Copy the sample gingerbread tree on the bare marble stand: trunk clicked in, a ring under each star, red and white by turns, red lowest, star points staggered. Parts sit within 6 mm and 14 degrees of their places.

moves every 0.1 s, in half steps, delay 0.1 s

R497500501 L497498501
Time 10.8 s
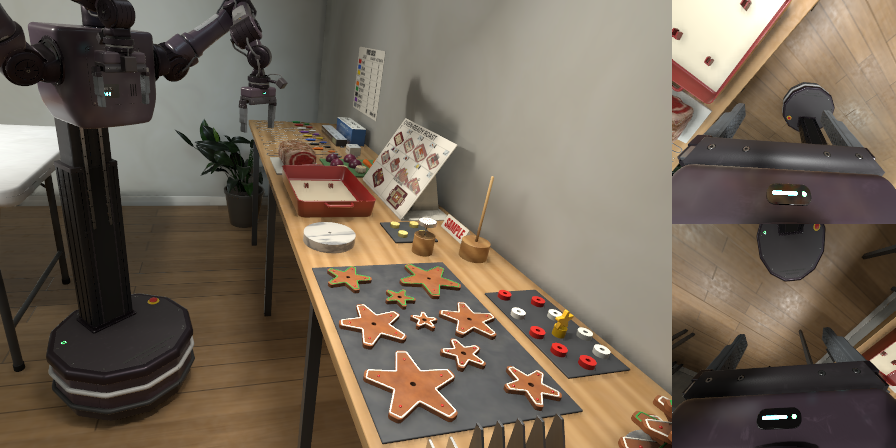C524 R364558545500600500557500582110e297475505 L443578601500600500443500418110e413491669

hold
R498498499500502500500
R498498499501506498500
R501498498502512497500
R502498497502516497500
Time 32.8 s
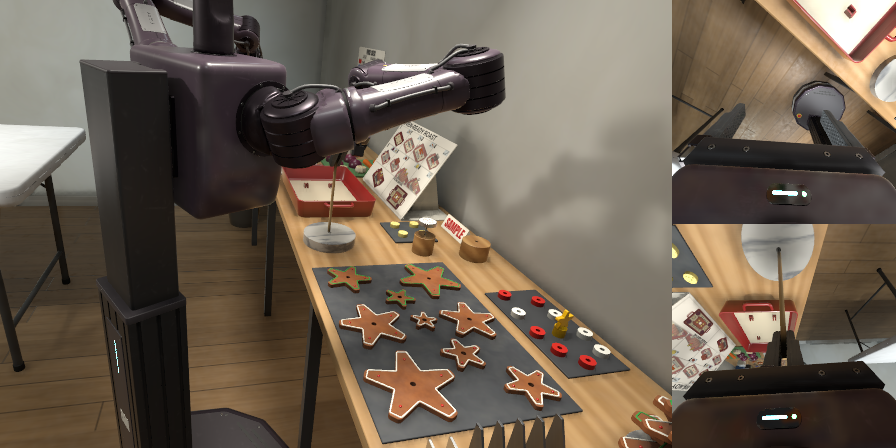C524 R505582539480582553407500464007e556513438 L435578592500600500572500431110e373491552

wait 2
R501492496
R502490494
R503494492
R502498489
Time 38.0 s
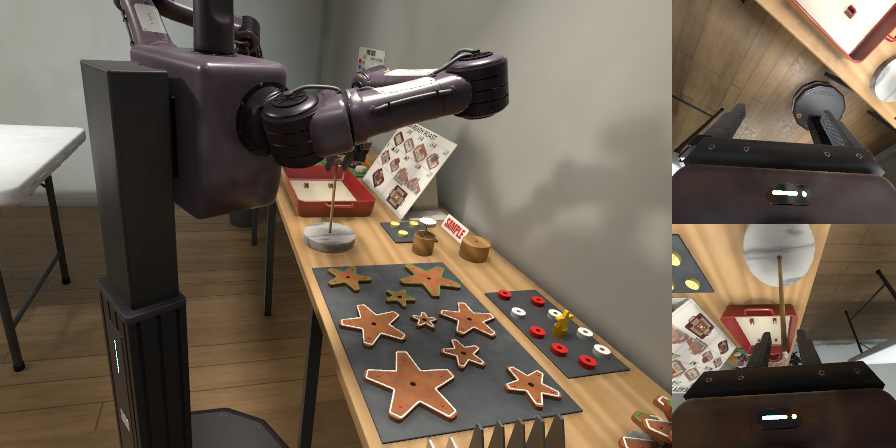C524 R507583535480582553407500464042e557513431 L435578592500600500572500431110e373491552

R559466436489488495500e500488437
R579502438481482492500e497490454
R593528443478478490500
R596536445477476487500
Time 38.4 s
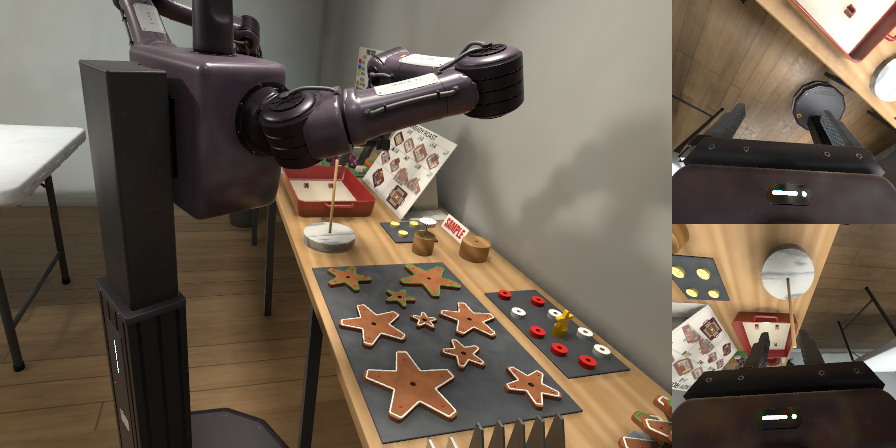C524 R521578522478588542411500455042e557512419 L435578591500600500572500431110e373491552

R595536444476476486500
R596534442477476484500e495486504
R596534442480476484500e495484504
R597534440481478482500e495486511
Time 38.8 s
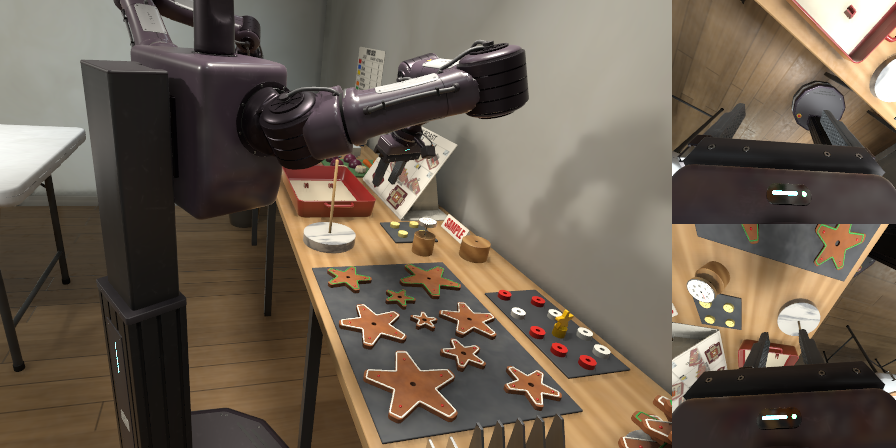C524 R542586510482596523421500439042e556510418 L435578592500600500572500431110e373491552

R598534441479478481500
R597534443480476479500
R597534443483476479500
R597534440483476479500e498494513
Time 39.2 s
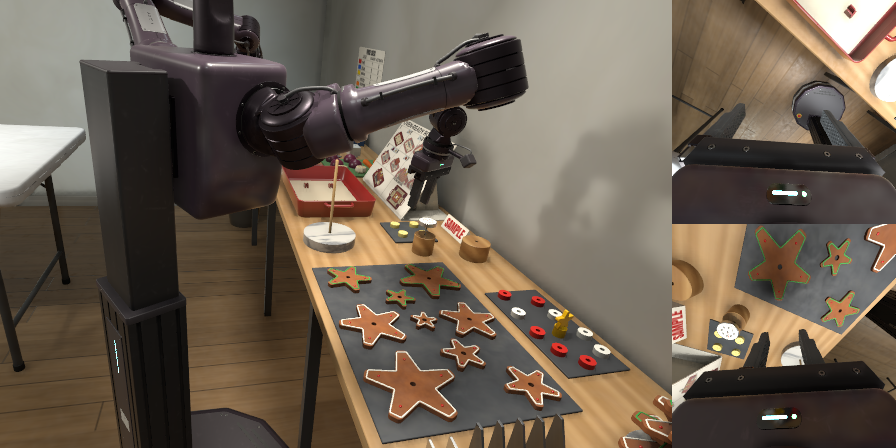C524 R563594497492599507433500426042e556508420 L435578592500600500572500431110e373491552

R595532436483476479500e498494511
R592530433485476475500e499498502
R589532427487476474500
R584532424488476475500
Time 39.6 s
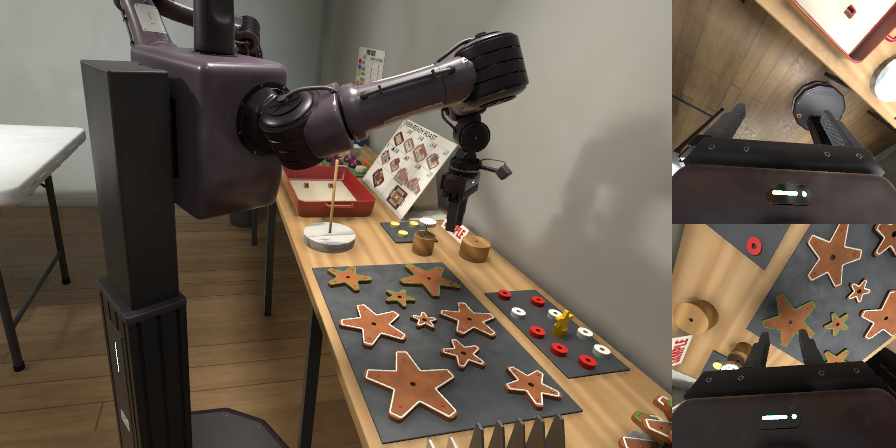C524 R583601483508600495447500415042e555508419 L435578592500600500572500431110e373491552

R582532420488476475500e508526464
R577530420490476476500e508540450
R572530416491476474500e506554434
R571530415492476473500e501562425
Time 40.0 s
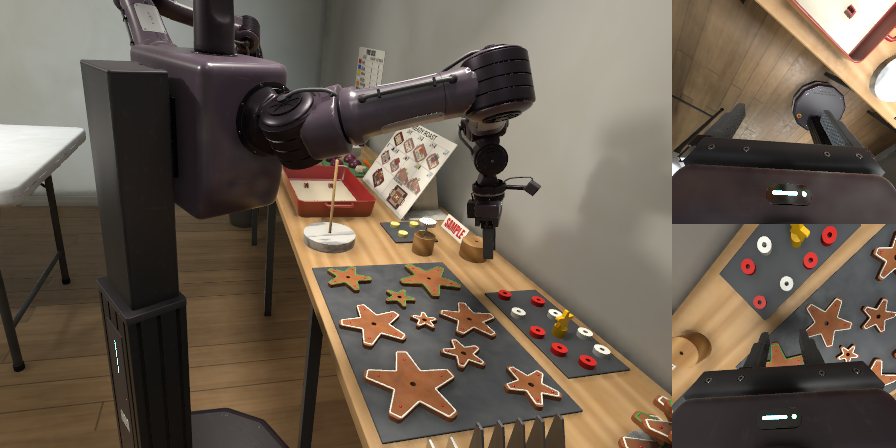C524 R600608466526596490464500407042e556516407 L435578592500600500572500431110e373491552

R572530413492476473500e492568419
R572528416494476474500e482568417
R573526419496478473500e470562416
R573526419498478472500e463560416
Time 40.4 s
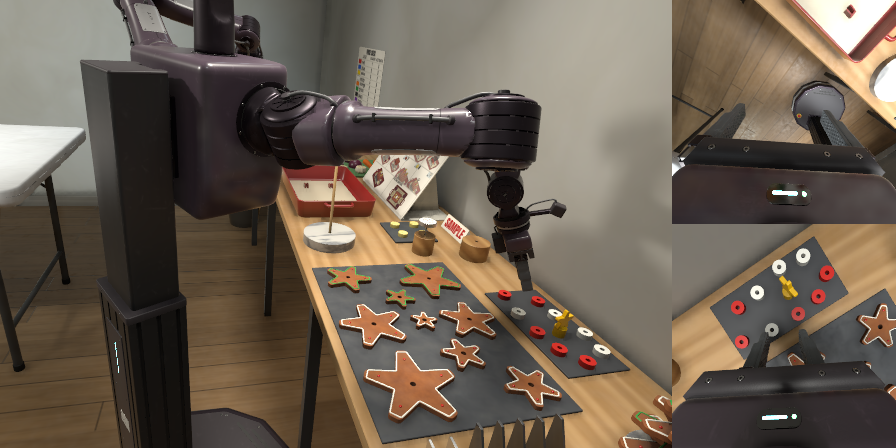C524 R616615447545589491482499402042e552531388 L435578592500600500572500431110e373491552

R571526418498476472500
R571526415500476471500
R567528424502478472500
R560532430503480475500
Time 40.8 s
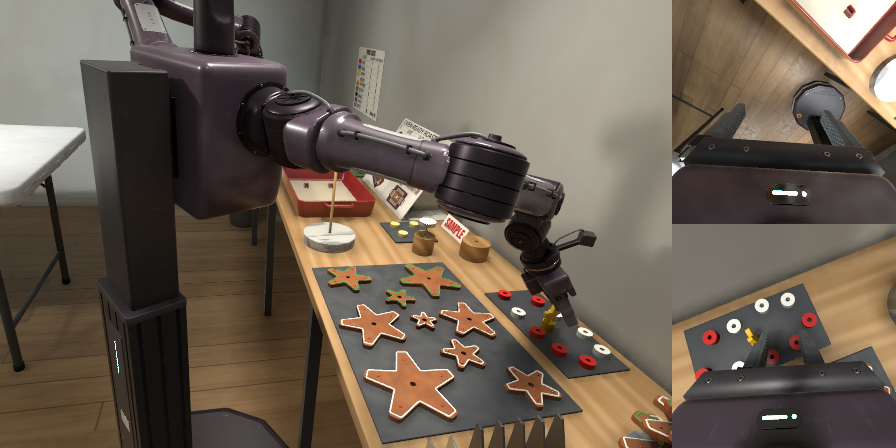C524 R631621429562578499499500400042e542539373 L435578591500600500572500431110e373491552

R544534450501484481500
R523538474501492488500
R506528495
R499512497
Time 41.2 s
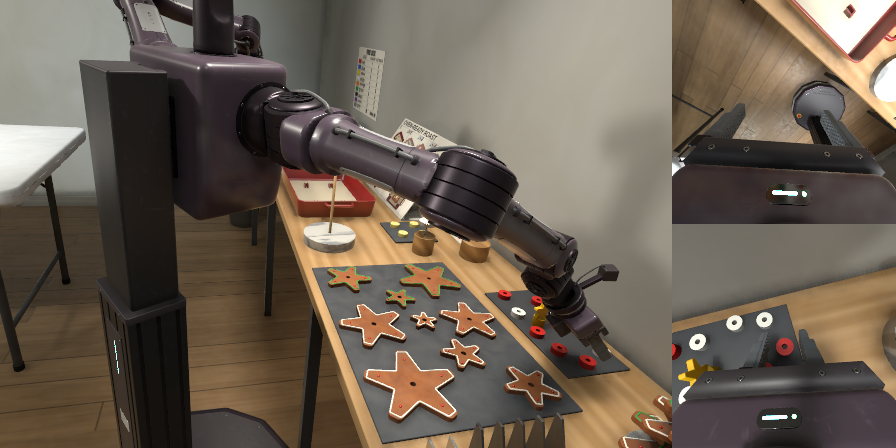C524 R639630420570571505508499400042e541540372 L435578591500600500572500431110e373491552

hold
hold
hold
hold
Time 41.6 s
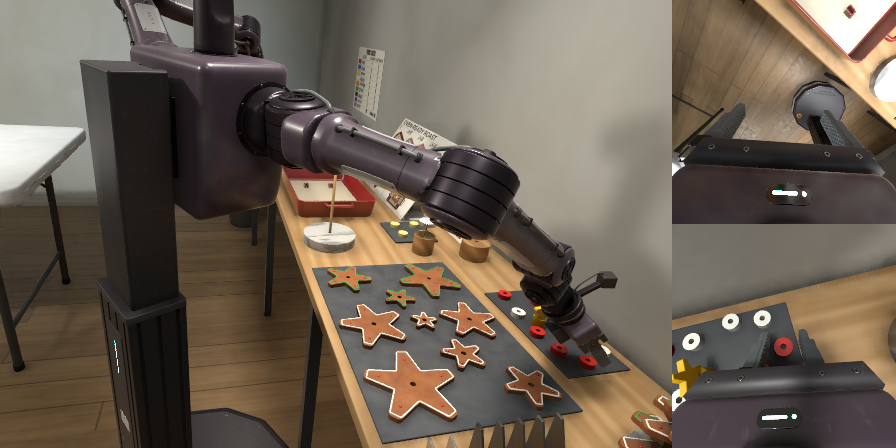C524 R639630420570571505508500400042e541540372 L435578591500600500572500431110e373491552

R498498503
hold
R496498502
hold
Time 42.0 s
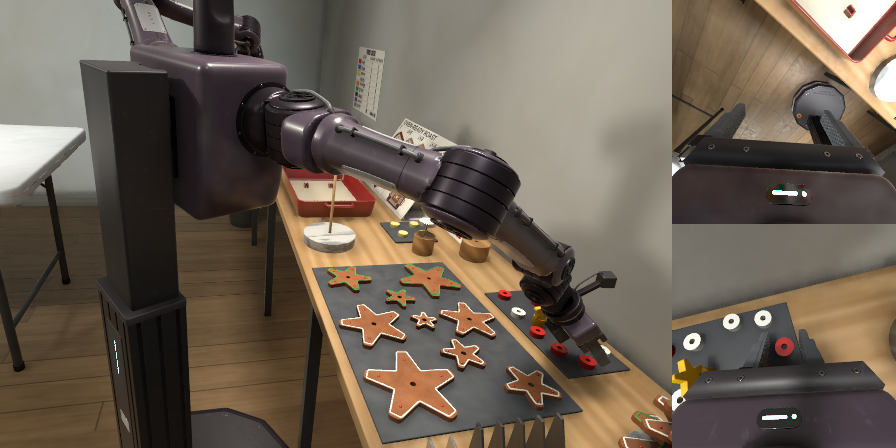C524 R639630420570571505508500400042e541540373 L435578592500600500572500431110e373491552

hold
R496498499
R493506500
R490514500
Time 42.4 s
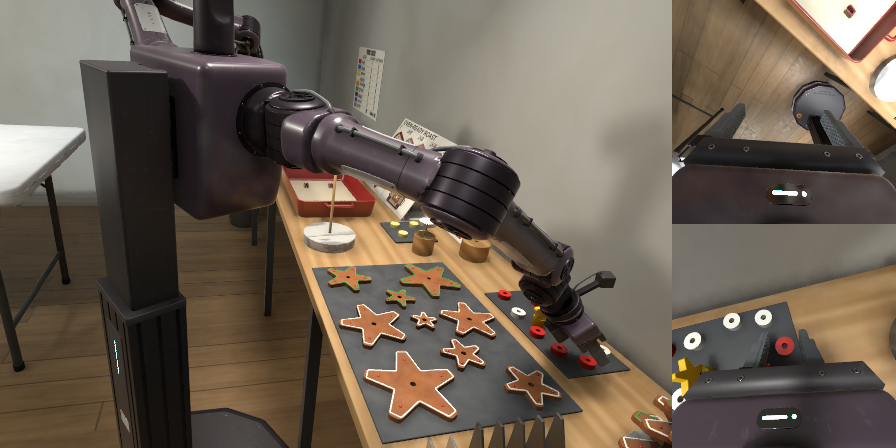C524 R638631420570571505508500400042e541540373 L435578591500600500572500431110e373491552

R493518500
R497518501
R498512499
hold
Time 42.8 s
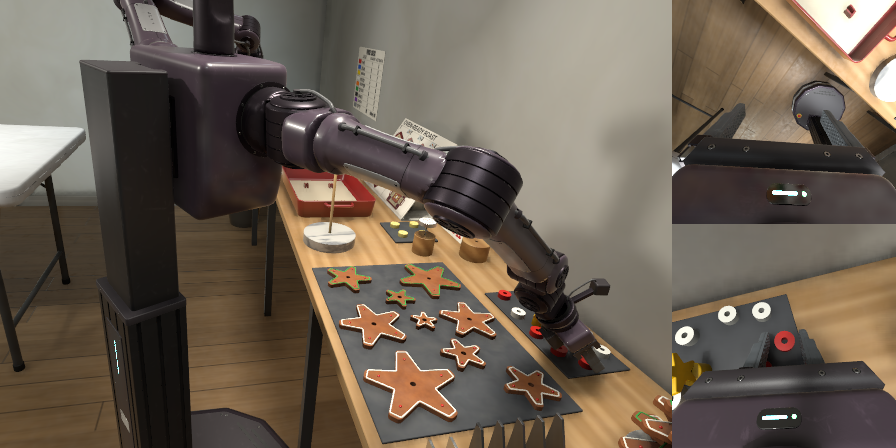C524 R638635420570571505508500400042e543540374 L435578592500600500572500431110e373491552

hold
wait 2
R497498501500498500482
hold
hold
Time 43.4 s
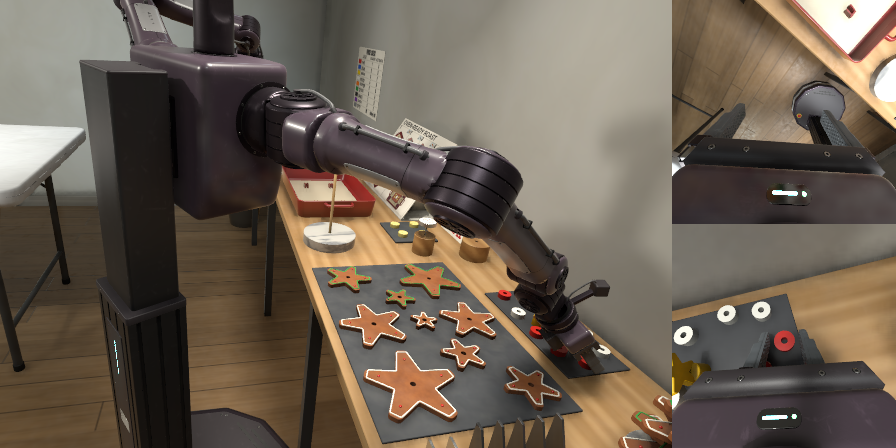C524 R638635420570571506509500400042e543540374 L435578591500600500572500431110e373491552

hold
hold
hold
R498494499
R497474501
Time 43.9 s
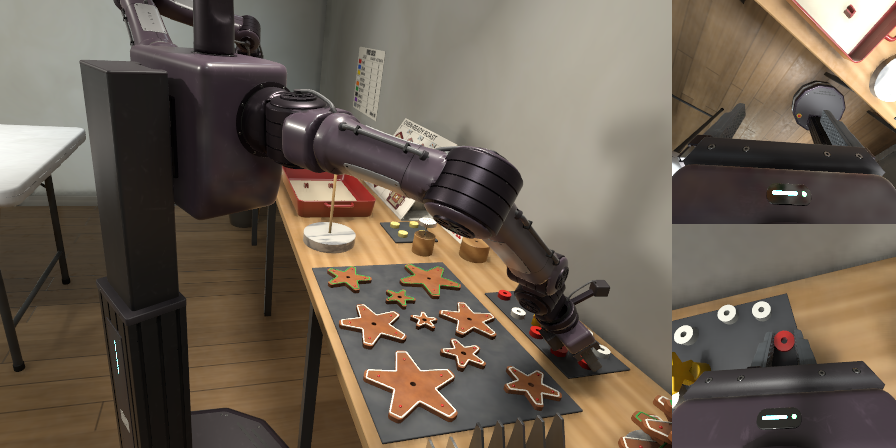C524 R638635420570571506509500400029e543540374 L435578591500600500572500431110e373491552

R492454504
R475440519500492500500
R456436540500480500500
R436444558501472498500
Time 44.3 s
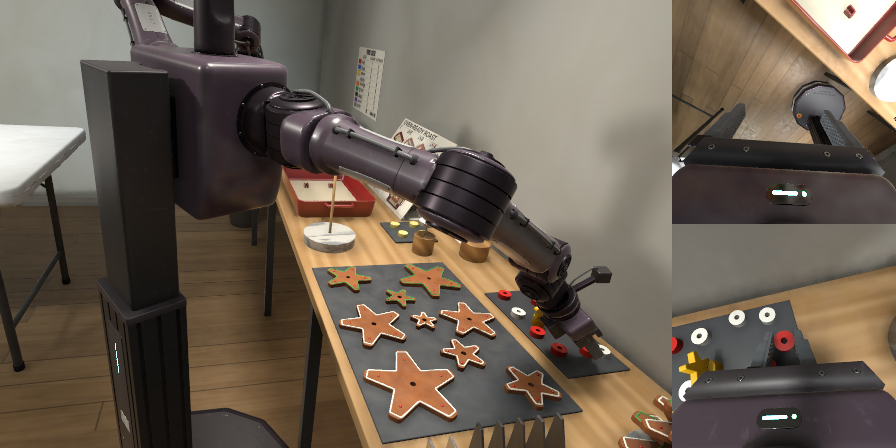C524 R634625424570571509513500401029e536540367 L435578591500600500572500431110e373491552

R422458570500466500500
R417464574500464500500
R416464576500464500500
R415466575500464500500
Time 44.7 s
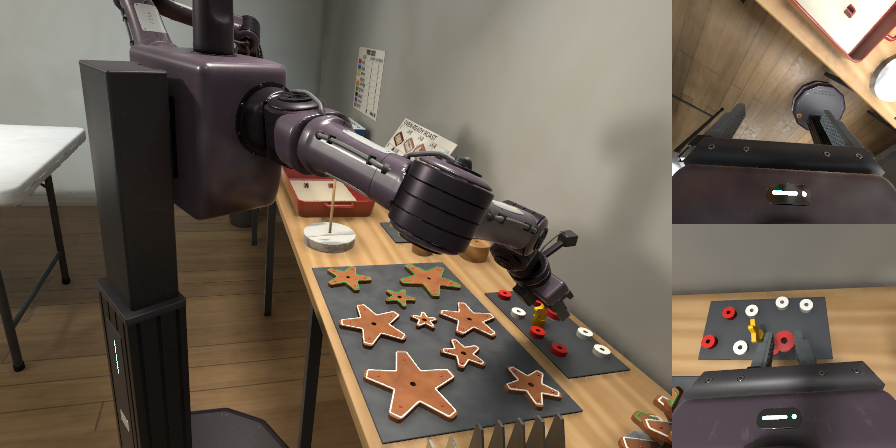C524 R618616439566571526537500407029e529541362 L435578592500600500572500431110e373491552

R415464575500464500500
R416464573500464500500
R415464575502462501500e497504498
R416466573502462501500e502506504
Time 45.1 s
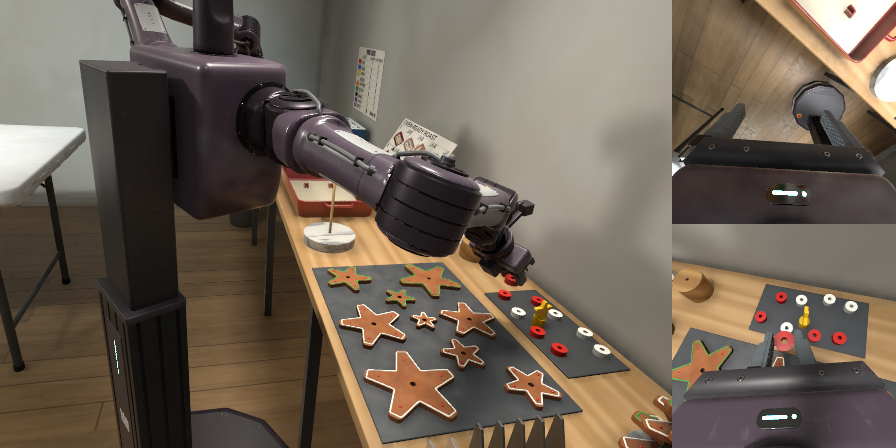C524 R600608456556571543561499421029e526541360 L435578592500600500572500431110e373491552

R414464572500464500500e510504507
R414464572500464500500
R414464572500464500500
R412466571499464502500
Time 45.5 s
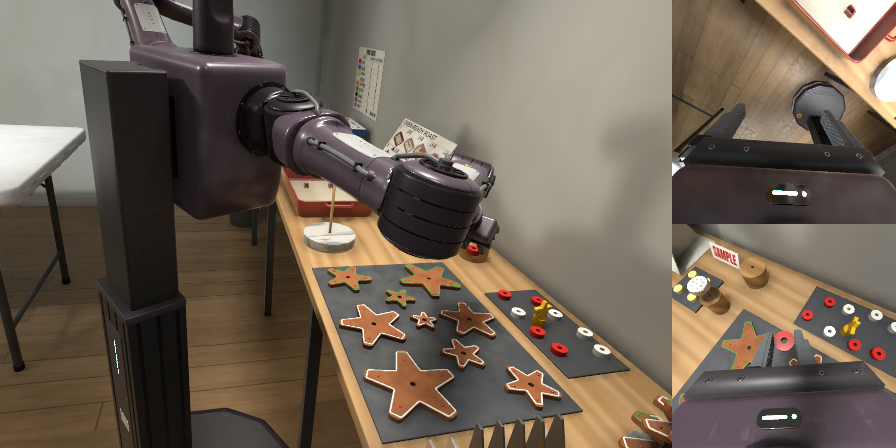C524 R582601472542571557581499441029e529541362 L435578592500600500572500431110e373491552

R412466571499464502500
R412464571502464501500
R414464569502464501500
R414464569500464500500
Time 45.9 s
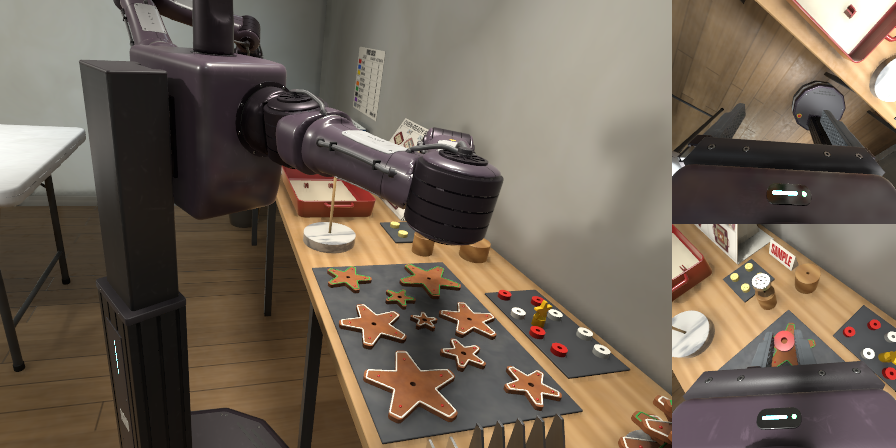C524 R563593489525571566594500465029e538538370 L435578592500600500572500431110e373491552

R414464569500464500500
R412464568500464500500
R413464566500464500500e548470572
R413464566502464501500e543462578
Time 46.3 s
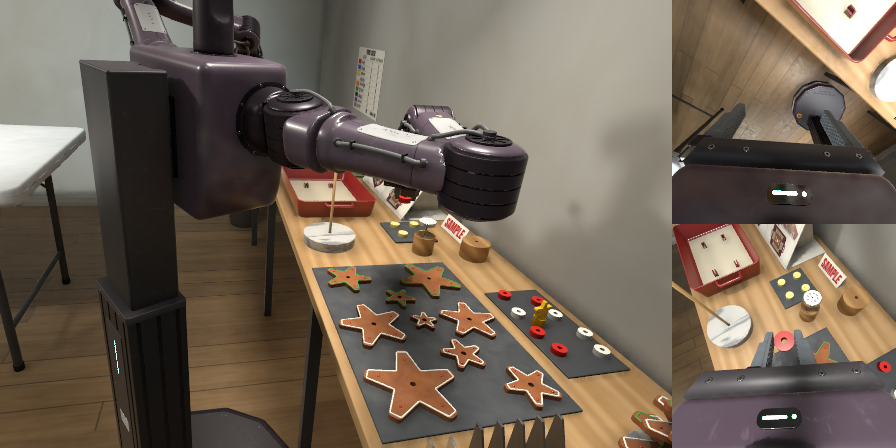C524 R545586505506571570600500492029e550533384 L435578592500600500572500431110e373490552

R413464566502464501500e540468583
R413466564500464500500e534468591
R413464564500464500500
R414462565502464501500
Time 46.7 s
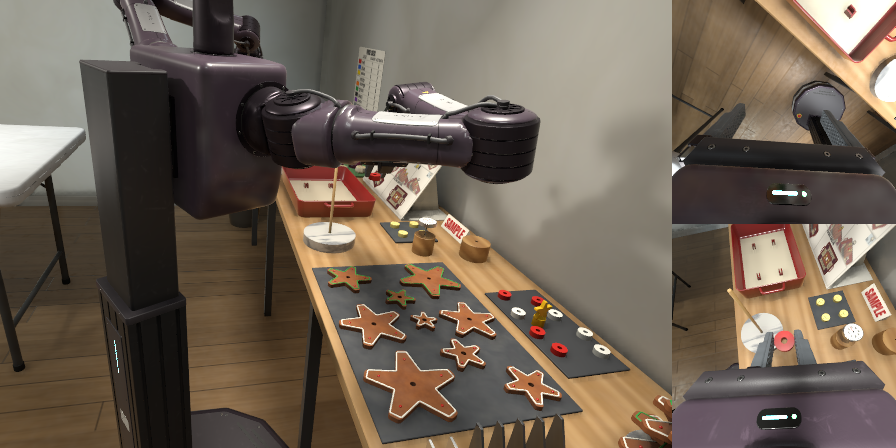C524 R526578520487571569598500519029e558526403 L435578592500600500572500431110e373491552

R415466563502466501500
R425476556500474500500
R442488542500484500500
R463504526
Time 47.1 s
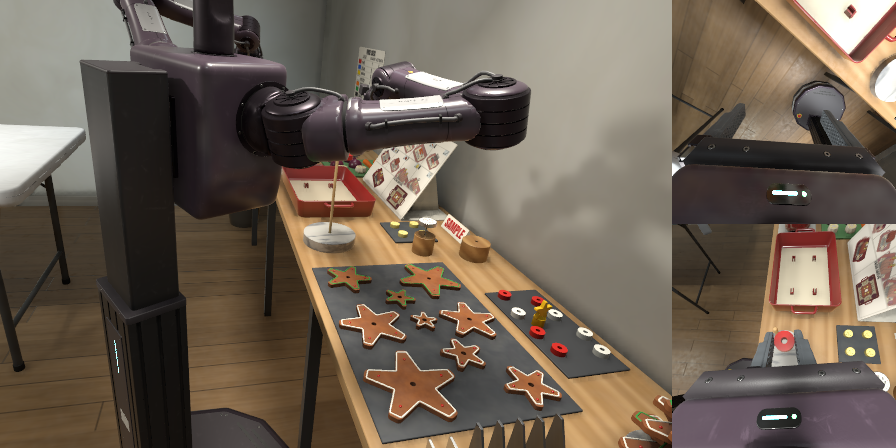C524 R509572534472572564591500540029e560521423 L435578592500600500572500431110e373491552

R484516509e500502522
R496514499e501500506
hold
hold
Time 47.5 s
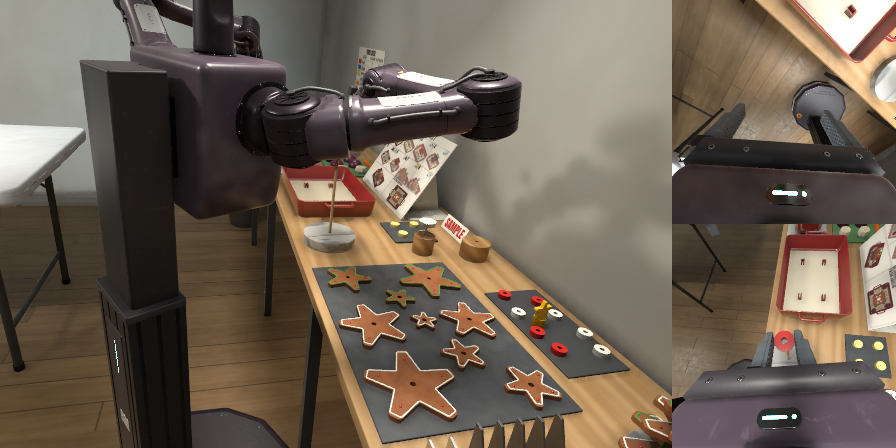C524 R506575537471571564591500542029e560521425 L435578592500600500572500431110e373491552

hold
hold
hold
R502498494
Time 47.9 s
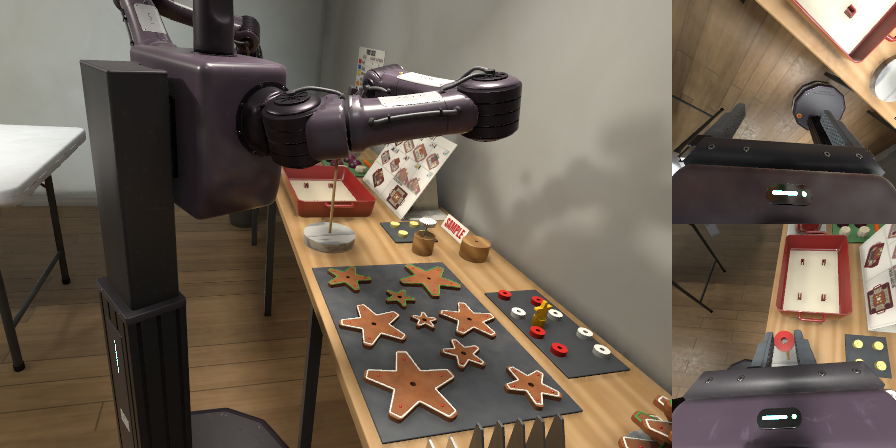C524 R506575537471571564591500542029e560521425 L435578592500600500572500431110e373491552

hold
hold
hold
hold
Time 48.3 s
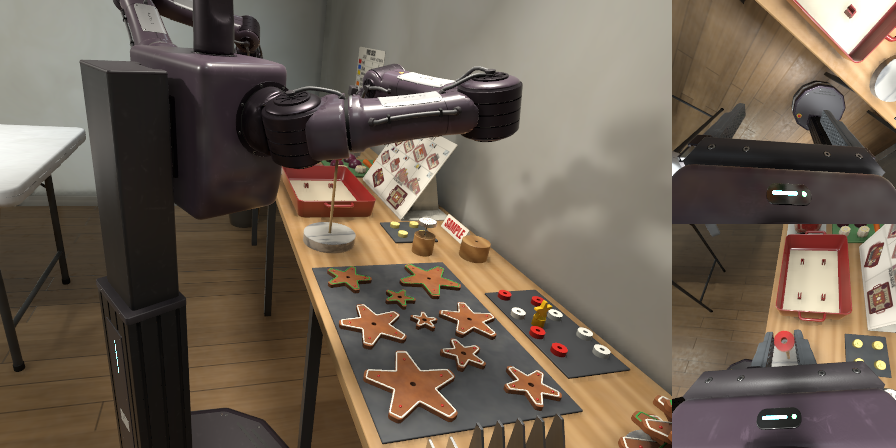C524 R506575537471571564591500542029e560521425 L435578592500600500572500431110e373491552

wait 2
R502500494
R505500493
R503504495
R501506496
